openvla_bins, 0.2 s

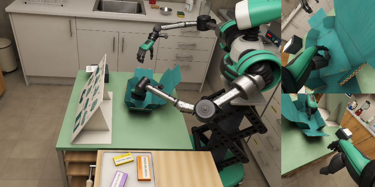R 42 -239 1633, -3 86 50, -72 33 -61, 82, tips 15 -2 124, 21 93 126, 4 96 125, -13 97 121, -27 95 107. L -4 61 1361, -8 84 53, 13 54 -83, 0, tips 33 -78 94, 29 -110 122, 5 -41 64, -10 -37 59, -22 -37 54. Base. Camera 1683, 9 -80 -60

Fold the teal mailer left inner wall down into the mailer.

111 137 117 101 159 136 216 128 129 129 128 130 128 128 128 128 128 127 128 128 127 129 128 128 128 128 128 128 0 128 128 128 128 128 128 128 128 128 128 128 128 128 128 128 128 128 128
